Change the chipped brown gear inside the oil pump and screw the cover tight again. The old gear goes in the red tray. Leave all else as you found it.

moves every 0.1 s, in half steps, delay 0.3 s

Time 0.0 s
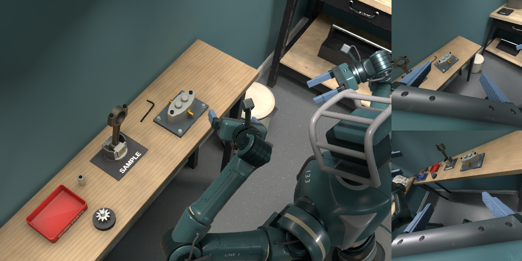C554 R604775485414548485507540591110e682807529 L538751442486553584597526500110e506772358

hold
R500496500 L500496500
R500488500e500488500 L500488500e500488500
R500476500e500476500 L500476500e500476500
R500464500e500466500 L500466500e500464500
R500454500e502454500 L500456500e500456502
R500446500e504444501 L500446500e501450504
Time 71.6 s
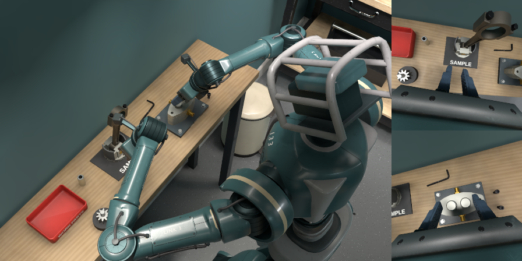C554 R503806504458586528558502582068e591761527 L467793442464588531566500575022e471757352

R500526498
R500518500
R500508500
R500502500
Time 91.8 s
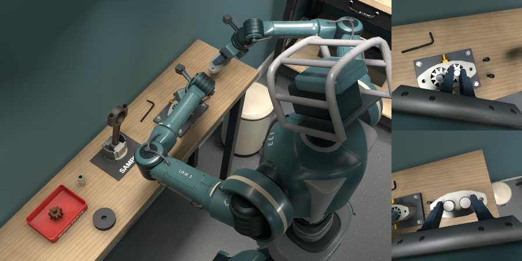C554 R538804549459587528558501582061e635756533 L507815508476587544588500548013e486770418

hold
L503492495
L506478489
L509460482500498500500
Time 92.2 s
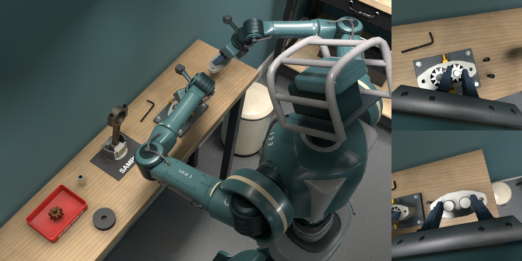C554 R538804549459587528558501582061e635756533 L507815508476587544588500548022e486770418

L513448478500496498500
R487498480 L505444467500492498500
R459498448 L490448453498488498500
R439498421e432500507 L469462436498488498500
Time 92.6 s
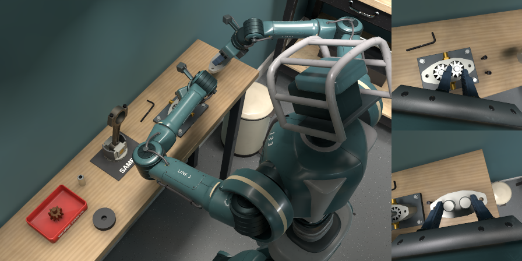C554 R538804549459587528558501582061e635756533 L509810506476587543587500549022e485768417

R433496414 L451480421498488498500
R435496413 L439490413500488500500
R435496413500500502500 L437494409498488500500
R433496414 L437494409498486498500
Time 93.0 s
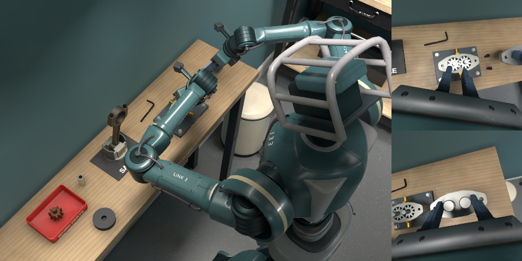C554 R529804537459587528558501582061e627757534 L505800494474587541583499555022e480764412

R433496414 L437494409498486498500e472490403
R438498417 L437494409498488500500e477488398
R443500424 L437494411498488500500e486488401
R458508442 L437494409498486500500
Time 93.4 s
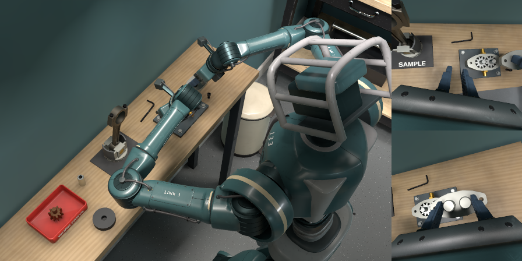C554 R515803519459587528558501582061e609758533 L491799475470588537577499563022e472763393

R477516469 L439494411500486498500
R492516489 L439494411500488500500
R500508498 L437492409498488500500
L450494429498490500500
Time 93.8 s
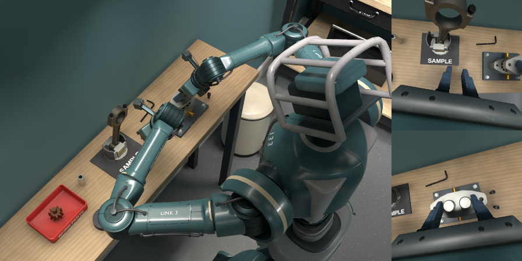C554 R504804505459587528558501582061e592760528 L478797456467588534571500570022e469761371

L476498465
L495500493
hold
hold
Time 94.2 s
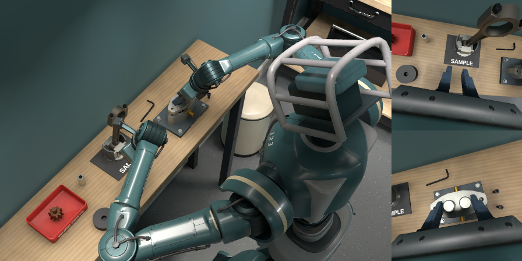C554 R504806504459587528558501582061e591761527 L467796440465588531566500576022e471759351

R500500498
R498504500
R498510500
R500514500
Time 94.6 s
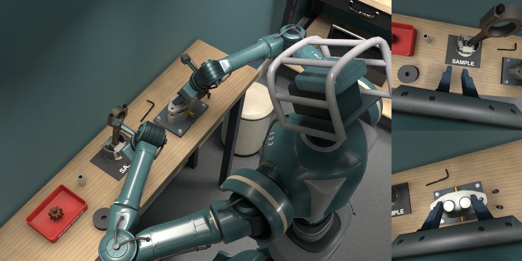C554 R504806505459587528558501582061e591761527 L466796440465588531566500576022e471758350

R502518498
R502522500
R500520500e498502498
R500512500
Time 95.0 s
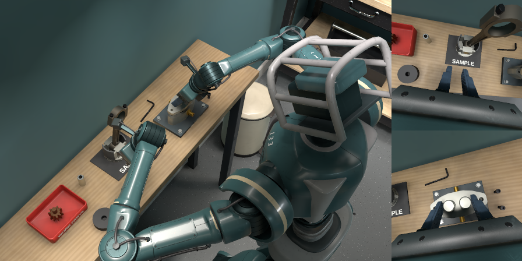C554 R503808505458587528557501582061e591762527 L466796440465588531565500576022e471758350

hold
hold
R500502500500500500510
R500502500500500500507
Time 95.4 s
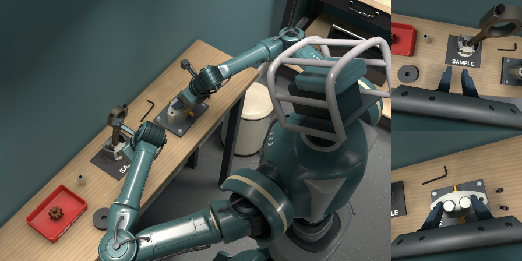C554 R503812505459587528558501582061e591763527 L466796440465588531566500576022e471758350

hold
hold
R500494500
R500480500500498498500
R506468511500488490492
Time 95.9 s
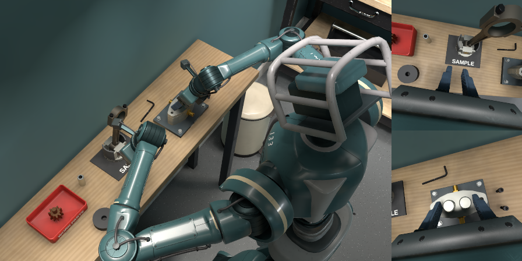C554 R503812505459586528558501582068e591763527 L466796440465588531566500576022e471758350

R517464530500474478500
R531474556501462469484
R540490574500456465500
R544502586499454466478
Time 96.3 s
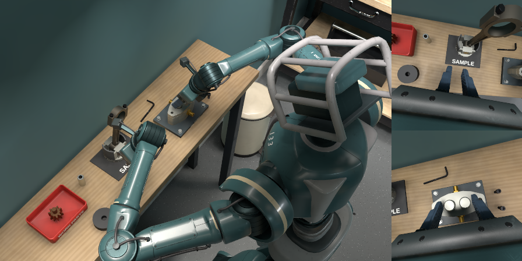C554 R504808505460588527554499584061e591761527 L466796440465588531566500576022e471758350

R544506584495454468500
R538518569493452471489
R528534546491452471500
R518552523489452471500
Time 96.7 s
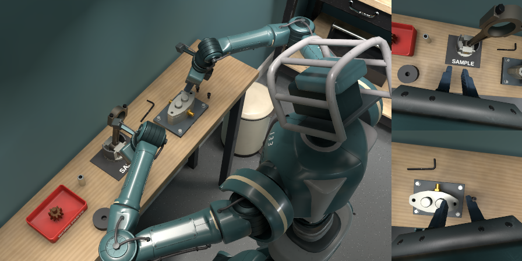C554 R512805520475595517525489596037e597755530 L466796440465588531566500576022e471758350

R511564506488450474500
R506554499491460481500
R504528497
R502506500500496498500
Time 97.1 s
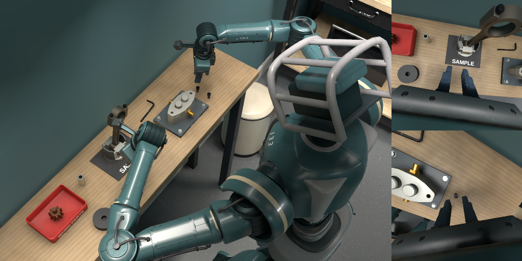C554 R518812530492600504489495599026e597756530 L466796440465588531565500576022e471758350

hold
hold
R500510500
R500520500
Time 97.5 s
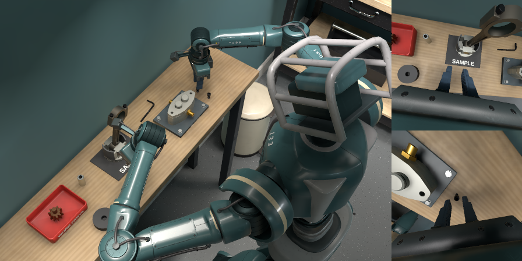C554 R519819530500600499472501596026e593759529 L466796440465588531565500576022e471758350

R500524500
R500520500
R500514500
R500508500
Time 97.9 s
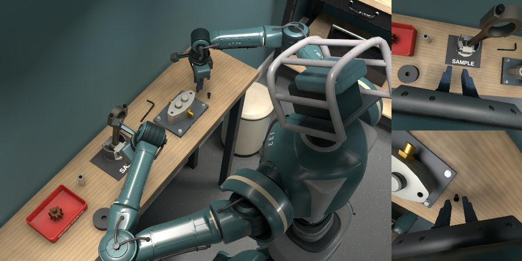C554 R519821530500600499472501596026e593759528 L466796440465588531566500576022e471758350

hold
hold
R500500500500500500474
hold
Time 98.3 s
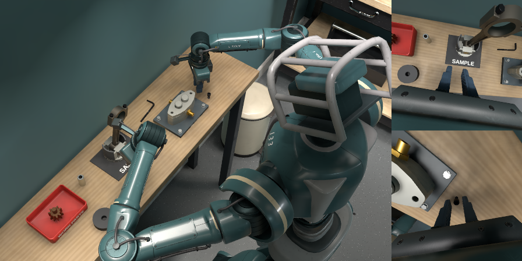C554 R519824530500600499472501596026e593761528 L466796440465588531566500576022e471758350

hold
hold
hold
hold
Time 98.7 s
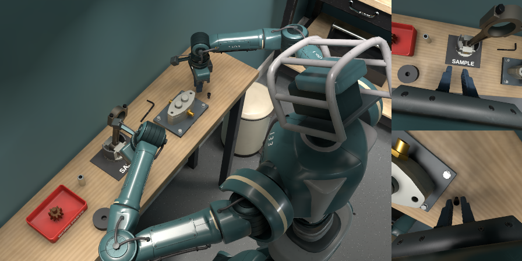C554 R519825530500600500472501596014e593761528 L466796440465588531566500576022e471758350

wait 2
R500486500500494500500
R500470500500484500500
R500446502500454500500
R500430500498422500500
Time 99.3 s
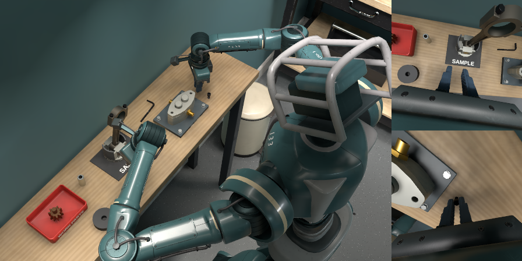C554 R519824530500600499471501596012e593761528 L466796440465588531566500576022e471758350

R497424496498406500500
R494432489500404500500
R480452465500404500500
R464474439500402500500
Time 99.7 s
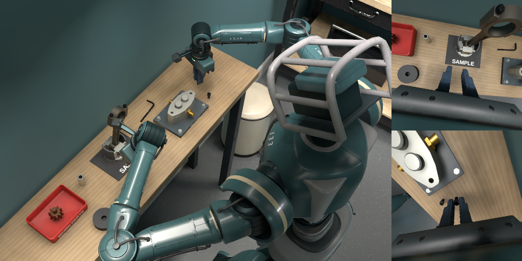C554 R519812530500600499435500576012e594756529 L466796440465588531566500576022e471758350

R453490423500402500500
R450498419498404500500
R452500417498404500500
R452500417500404502500
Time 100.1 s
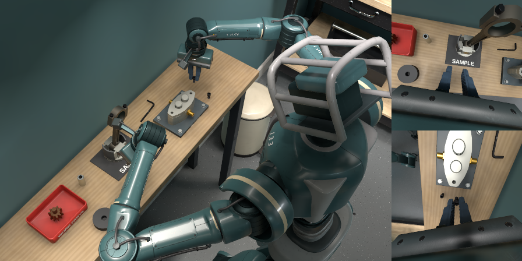C554 R514803521500600500401500516012e590751528 L466796440465588531565500576022e471758350

R450498417500404502500
R453500421500404500500
R466506443500404500500
R480514467500404502500
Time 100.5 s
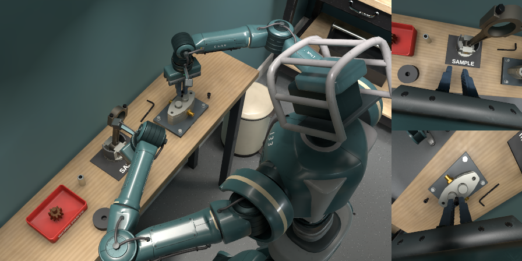C554 R503803504499600499415499447012e578751521 L466796440465588531565500576022e471758350

R492520489500404502500
R498522498500410500500
R500516500500442500500
R500506500500478500500
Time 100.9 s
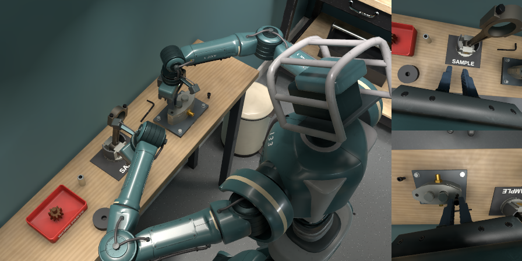C554 R497805493499600499469499405012e569751514 L466796440465588531566500576022e471758350

hold
hold
R500502500
R500504500
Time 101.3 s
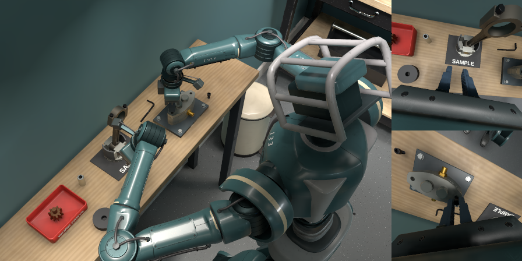C554 R496808493499600499504499400012e569753514 L466796440465588531566500576022e471758350

R500510500
R500512500
R500518500
R500518500
R500512500
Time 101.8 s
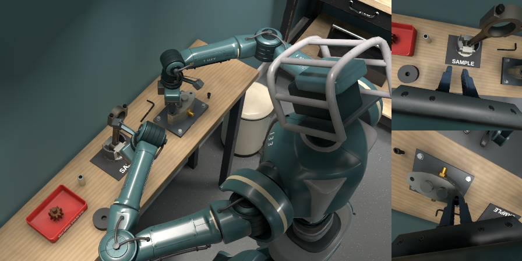C554 R496809493499600499504499400012e569753514 L466796440465588531566500576022e471758350

R500504502
hold
hold
R500502502500548500500
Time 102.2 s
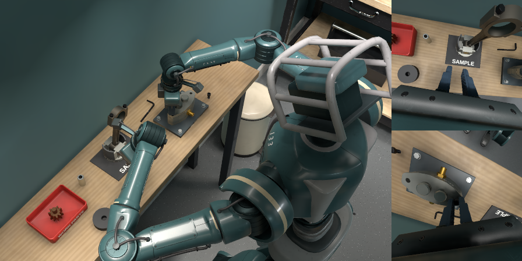C554 R496812493499600499504499400012e569755514 L466796440465588531565500576022e471758350

R500502502500598500500
R500502502500618500500
R500502500498620500500
R500502500498618500500
R500502500500618500500
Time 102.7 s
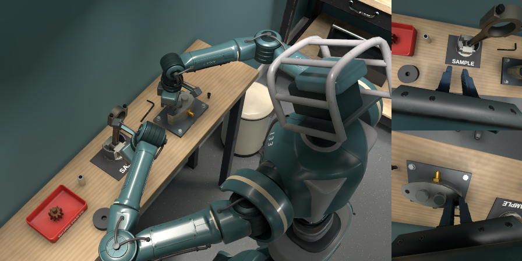C554 R496812493499600499470499405012e569755514 L466796440465588531565500576022e471758350

R500502500500620500500
R500502500500620500500
R500502500498620500500
R500502500498620500500
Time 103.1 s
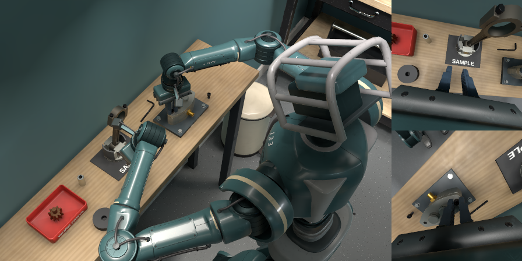C554 R497812493499600499408499462012e569756514 L466796440465588531566500576022e471758350

R500502500498620500500
R500502500500620500500
R500502500500618500500
R500502500500618500500
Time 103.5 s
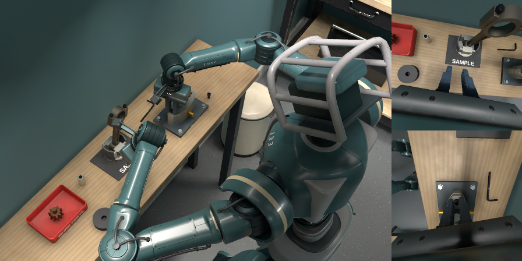C554 R497812493499600499411499546012e569757514 L466796440465588531566500576022e471758350

R500502500498620500500
R500502500498620500500
R500502500498620498500
R500502500498622498500
